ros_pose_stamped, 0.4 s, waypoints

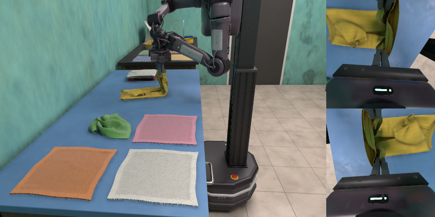R 395 -45 905, -3 14 -99, 97 23 1, 4. L 367 67 905, 3 -14 -99, -97 -23 0, 3. Base. Camera 202 1423 1285, 11 -91 -41, -99 -10 -4
right_pose: {position: {x: 0.3954, y: -0.0449, z: 0.9051}, orientation: {x: -0.618, y: -0.783, z: -0.045, w: 0.053}}
right_gripper: {position: 0.0045}
left_pose: {position: {x: 0.3668, y: 0.0671, z: 0.9051}, orientation: {x: 0.781, y: -0.620, z: 0.056, w: 0.044}}
left_gripper: {position: 0.0030}
base: {forward: 0.0000, left: 0.0000, turn_left: 0.000}

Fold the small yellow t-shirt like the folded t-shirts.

right_pose: {position: {x: 0.3939, y: -0.0457, z: 0.9056}, orientation: {x: -0.618, y: -0.783, z: -0.045, w: 0.053}}
right_gripper: {position: 0.0000}
left_pose: {position: {x: 0.3654, y: 0.0663, z: 0.9057}, orientation: {x: 0.781, y: -0.620, z: 0.056, w: 0.044}}
left_gripper: {position: 0.0000}
base: {forward: 0.0289, left: 0.0070, turn_left: 0.000}
